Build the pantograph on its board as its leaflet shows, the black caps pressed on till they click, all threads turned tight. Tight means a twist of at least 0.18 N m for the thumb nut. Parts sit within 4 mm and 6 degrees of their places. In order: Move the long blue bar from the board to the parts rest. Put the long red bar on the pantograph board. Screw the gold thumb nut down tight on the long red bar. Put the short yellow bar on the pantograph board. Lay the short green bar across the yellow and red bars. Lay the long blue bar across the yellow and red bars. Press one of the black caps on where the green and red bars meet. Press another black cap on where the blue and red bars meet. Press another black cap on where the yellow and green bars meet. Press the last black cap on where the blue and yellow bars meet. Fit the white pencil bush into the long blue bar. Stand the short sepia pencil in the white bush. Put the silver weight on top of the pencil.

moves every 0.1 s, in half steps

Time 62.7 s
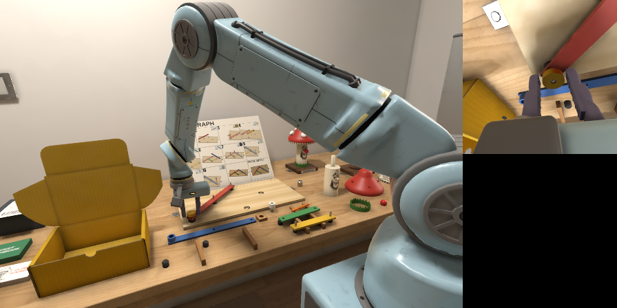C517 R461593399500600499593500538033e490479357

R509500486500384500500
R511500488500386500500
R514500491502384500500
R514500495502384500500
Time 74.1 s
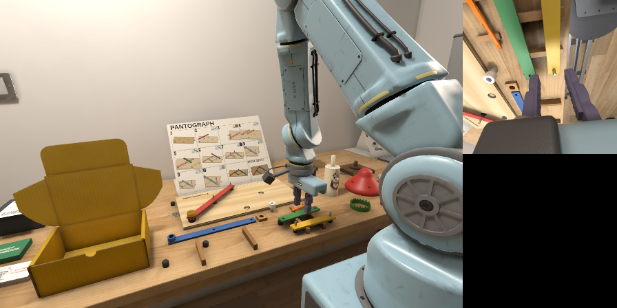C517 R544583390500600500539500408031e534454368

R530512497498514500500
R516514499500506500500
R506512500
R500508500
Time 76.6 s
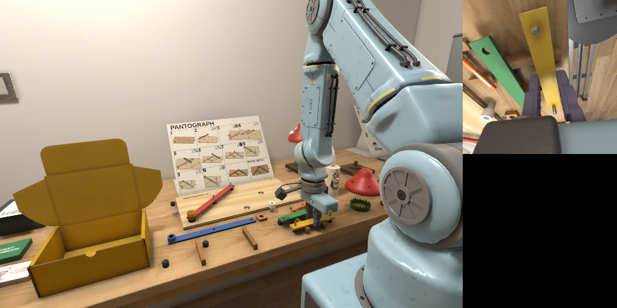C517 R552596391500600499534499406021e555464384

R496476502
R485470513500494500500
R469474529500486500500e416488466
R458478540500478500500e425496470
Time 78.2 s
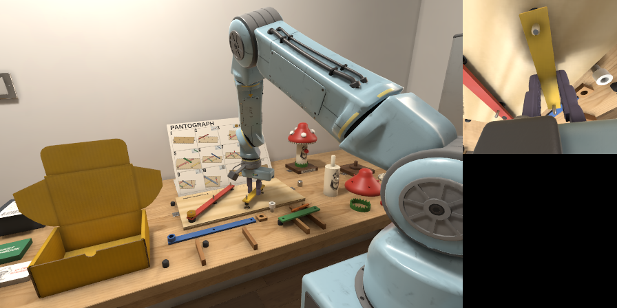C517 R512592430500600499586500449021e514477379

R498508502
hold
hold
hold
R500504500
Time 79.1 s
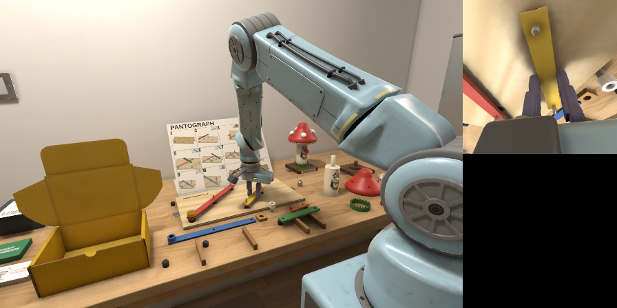C517 R512595430500600500586500449021e513479380

R500506500
R500504500
hold
hold
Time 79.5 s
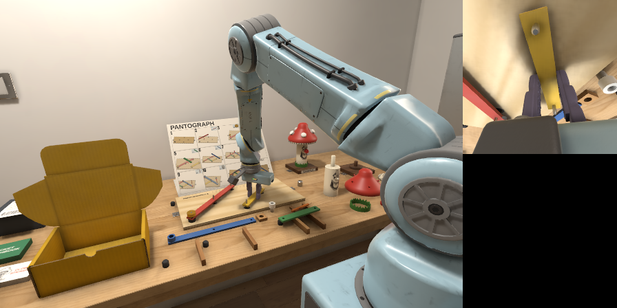C517 R512596430500600500586500450021e513479381

R500500500500500500510
R500500500500500500508
hold
hold
R500498500
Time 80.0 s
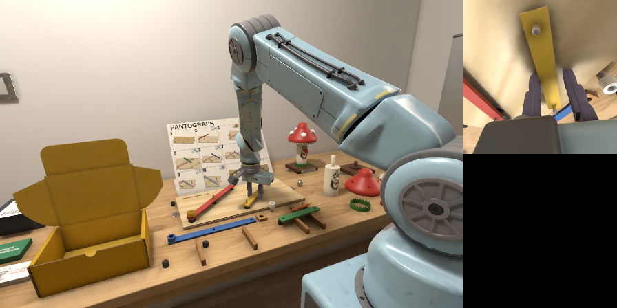C517 R512596430500600500586500450029e513479381

R500486500
R506472494500504500500
R529468471500518500500
R555472449500534500503
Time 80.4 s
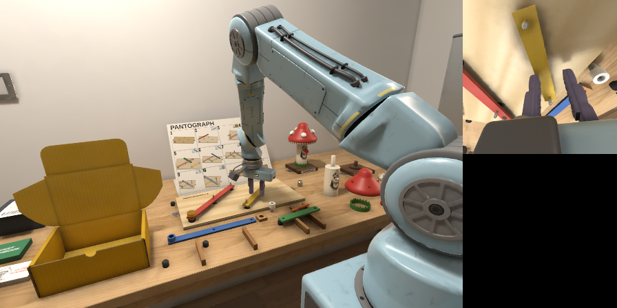C517 R515591427500600500583500444029e514474378

R571476435500542500503
R575480432498544500503
R575482432498544500500
R571484433500542500500
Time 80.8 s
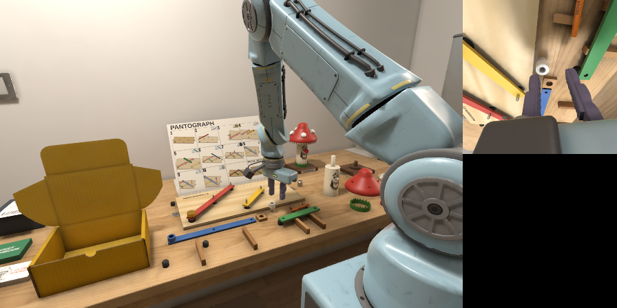C517 R531586412500600499560500420032e522464373

R561486443500536500500
R546492458498528500500
R529502473498518498500
R517508485500510498500
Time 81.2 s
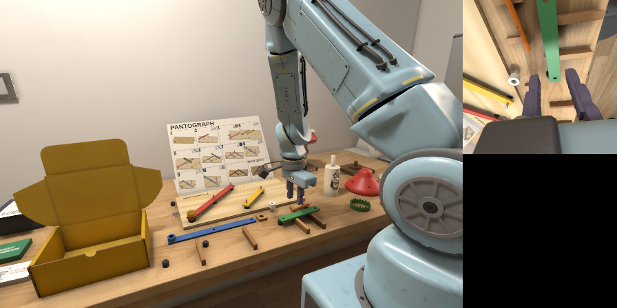C517 R541584402500600499542499409032e528459371

R506512492
R502510498
R500506500
hold
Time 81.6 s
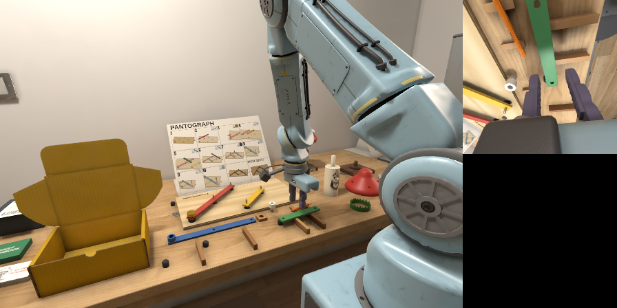C517 R542586401501600500540499408032e529460372

hold
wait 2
R508514504
R514530507
R514536507
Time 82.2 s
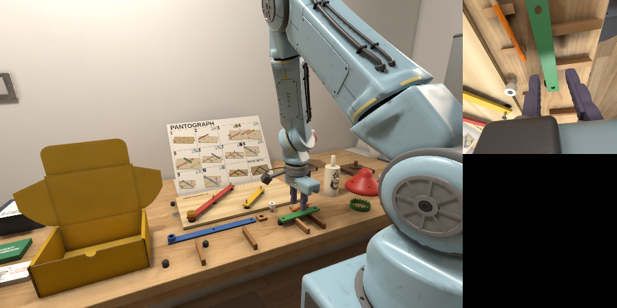C517 R544589402501600499540499408032e531462376

R510534502
R506526500
R502518500
R500510498
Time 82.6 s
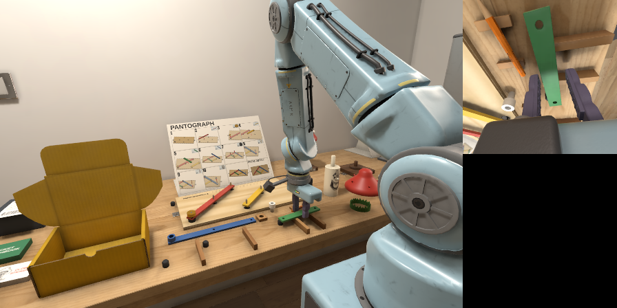C517 R545595402500600500540499408032e535466381

R500508498500500500468
hold
hold
hold
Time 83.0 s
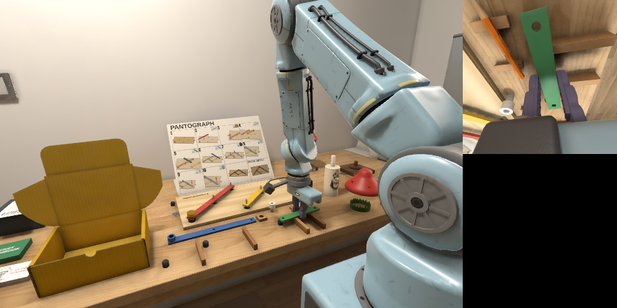C517 R545596402501600500540499408021e536467382

R500496500
R498484500
R490472504500502500500
R459470516500516502500e452488466
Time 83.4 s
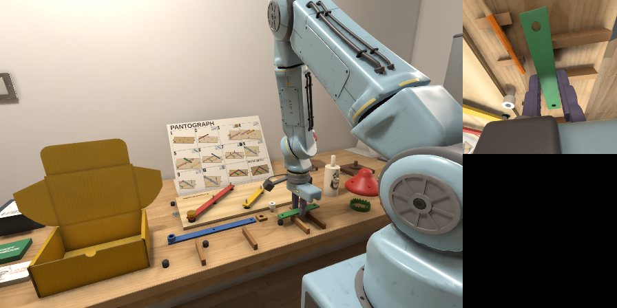C517 R544593402500600500540499408021e533464379

R426474531500532500500e422502460
R408482538500540500500
R402490537500542500500
R402494539500542500500
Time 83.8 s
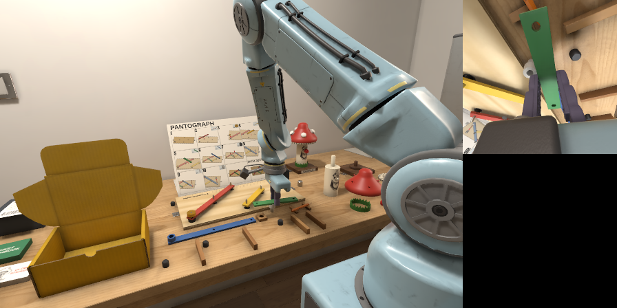C517 R526589410500600499513499401021e514468371

R398494539500544500500
R402492537500542500500
R406492538502540502500
R422496532502534502500
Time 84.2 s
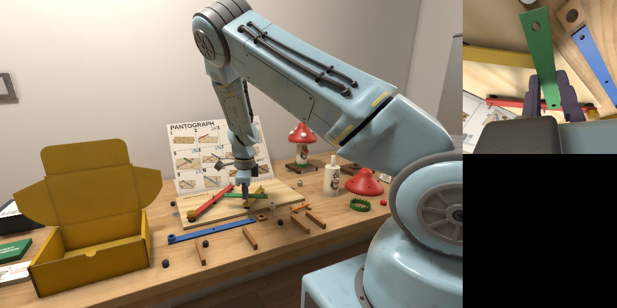C517 R505587419500600499481499402021e496477364

R439498525500526500500
R457500516500518500500
R476504509500512500500
R490508506
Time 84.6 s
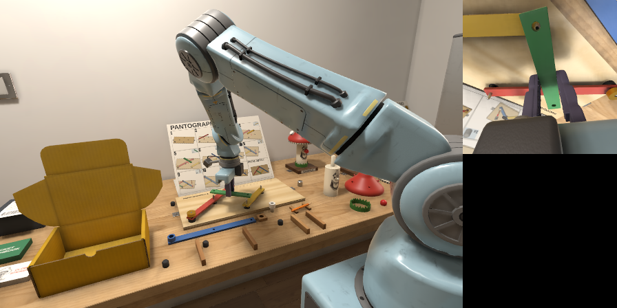C517 R495587423501600499466499406021e490483362

R496510504
hold
hold
hold
R500502500
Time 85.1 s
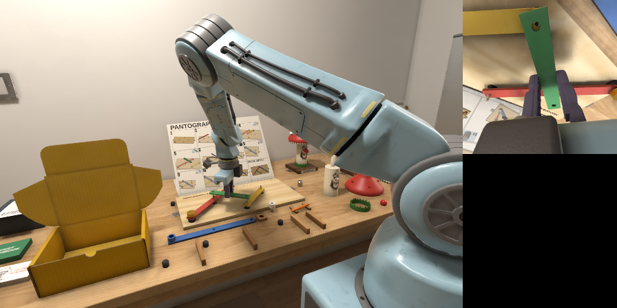C517 R494589424500600499465499406021e490484362

R500506500
R500510500
R500510500
R500510500
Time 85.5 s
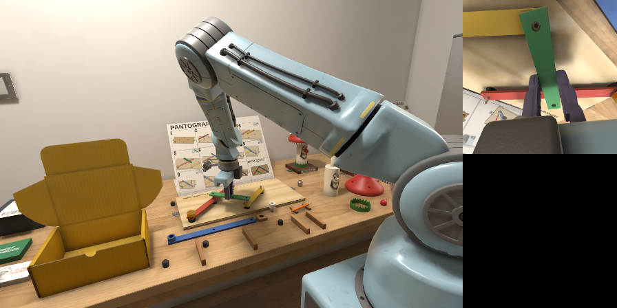C517 R494590423500600499466499406021e489485363

R500512500
R500512500500502502500
R502510500
R502510500500500500500
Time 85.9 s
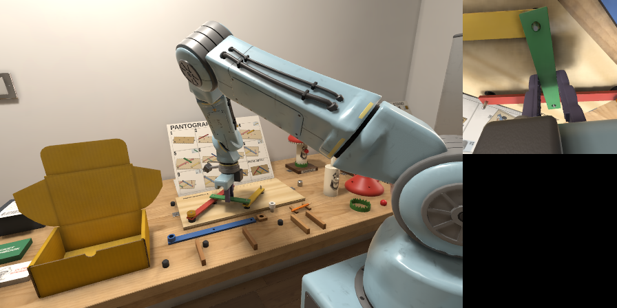C517 R494593424499600499465499406021e490487364

R502510500
hold
hold
R500502500500500500510
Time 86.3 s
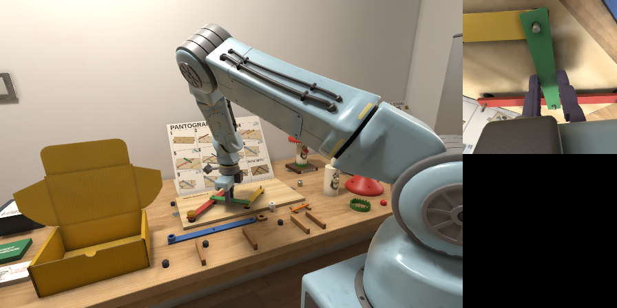C517 R494594424500600499465499406021e489487364

R500502500500500500508
hold
hold
R500498500
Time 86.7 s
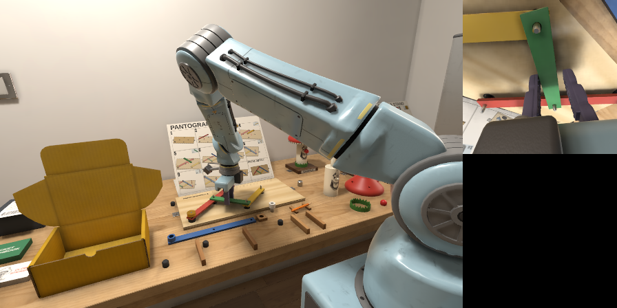C517 R494594424500600499465499406029e489488364

R500484498
R496470492500496500500
R484472459500472500500
R472486425500448498503
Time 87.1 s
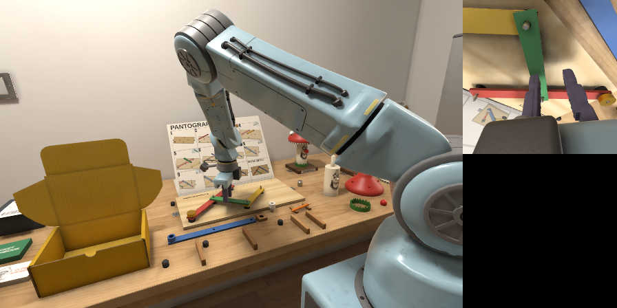C517 R492589418500600499479499402029e490483361

R463492404502436500503
R463494402500434500500
R470496418500444498500
R475500435500456500500
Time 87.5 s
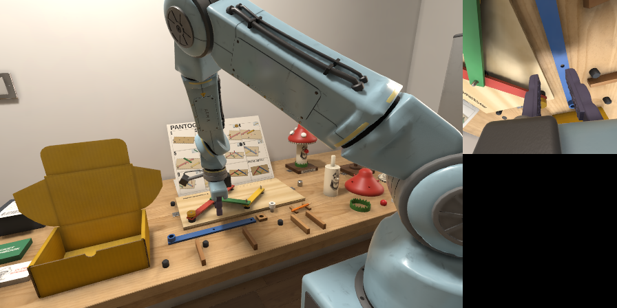C517 R484588398500600500524500403032e490473349

R484506459500472500500
R493512478500486500500
R496514492
R500510498498500500500
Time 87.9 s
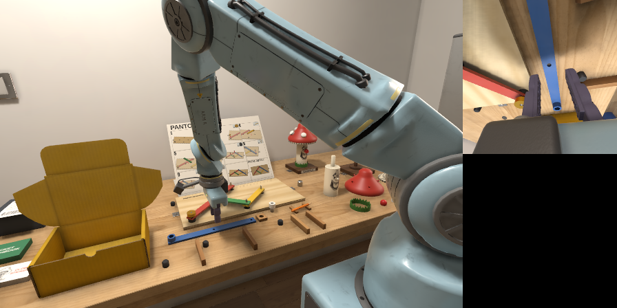C517 R483590394500600500533500406032e490472348

R500506500
hold
hold
hold
R506514502
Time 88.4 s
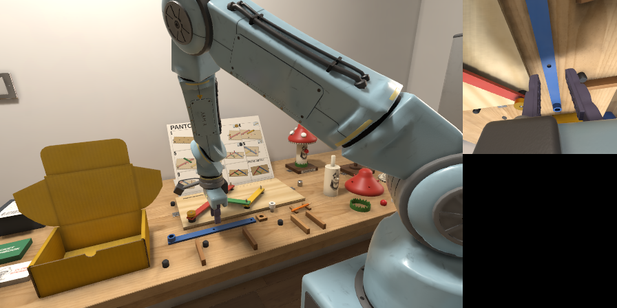C517 R483591394500600499533499406032e489473348

R512528505
R514536505
R512534503
R506526500
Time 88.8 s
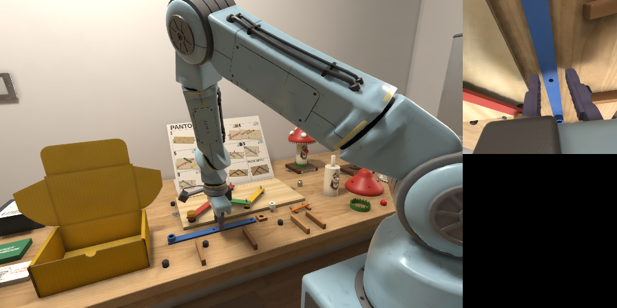C517 R485598395500600499533499406032e489477353

R502518500
R500510498
R500508500500500500468
hold
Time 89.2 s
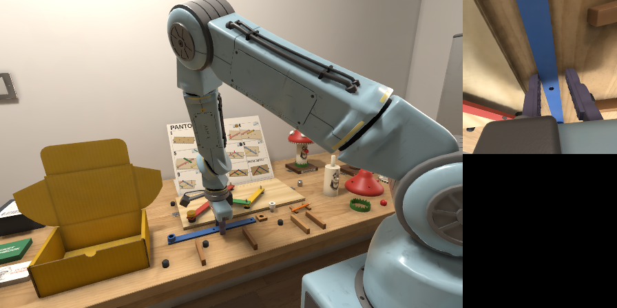C517 R485601395500600499533499406031e489479355

hold
R500500500
R502498500
R502484500
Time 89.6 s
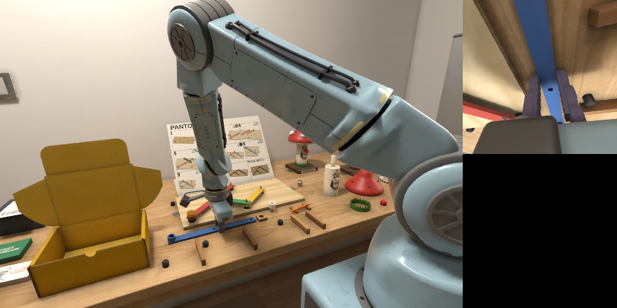C517 R486601395500600499533499406021e489478355

R508470502500496500500e514474493
R524460507500476500500e532462506
R541458514500454500500e549456518
R553462521500442500500e559458529
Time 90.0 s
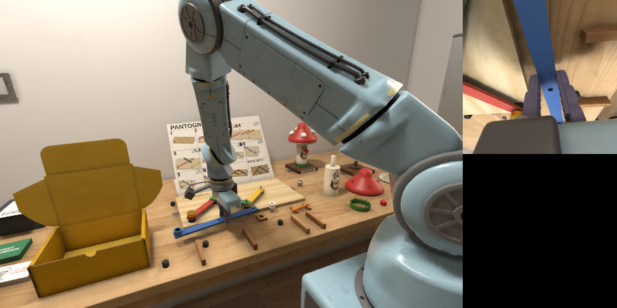C517 R491593396500600499550499414021e496471356

R555470525500438500500e562466535
R553478531500434500500
R544482536500432500500
R534488542500434498500
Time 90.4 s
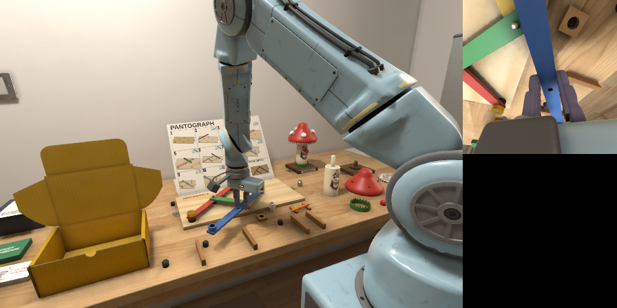C517 R502588402500600499585500448021e509465364

R526494545500434498500
R520498549500434500500
R518498551500434500500
R518500551502434500500
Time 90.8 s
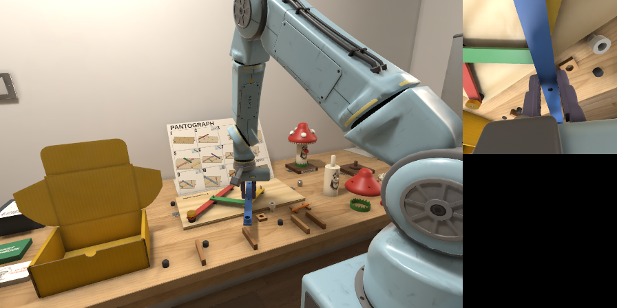C517 R507587413501600499600499496021e517466372

R518500553502432500500
R518500553500434500500
R518500553500434500500
R518500551500436500500
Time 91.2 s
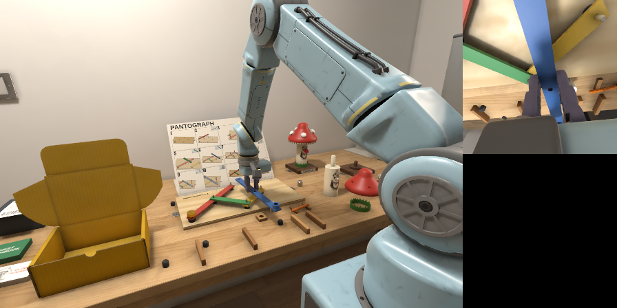C517 R511587424501600499589500546021e526469380

R518500551500434500500
R516500553500434500500
R516500551500436500500
R514500541500448500500
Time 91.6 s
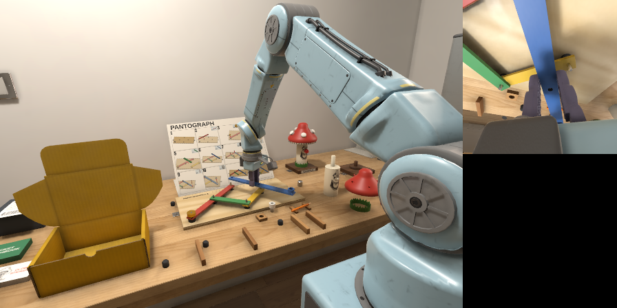C517 R515587435501600499556500583021e534473387

R511500531500460500500
R507504520500472500500
R503506512502484502500
R502508506
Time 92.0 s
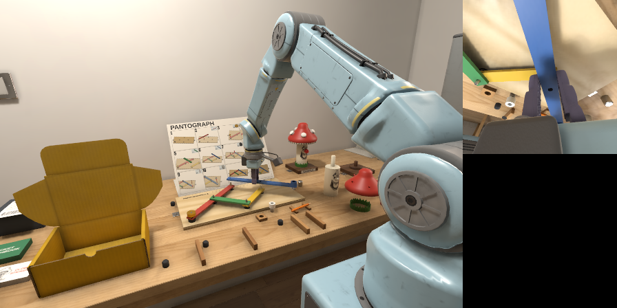C517 R516588441500600499535501594021e538476390

R500510502500498500500
R500506500
hold
hold
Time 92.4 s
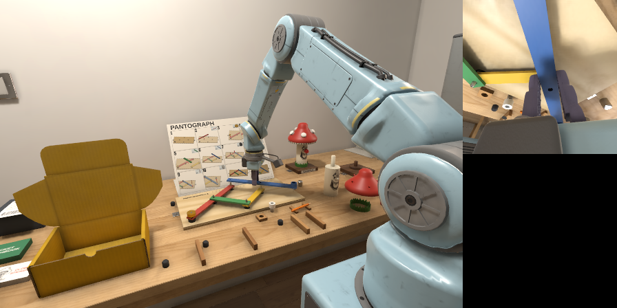C517 R517589441500600499534501594021e538477391

hold
R500502500
R500504500
R502508500
R502510500
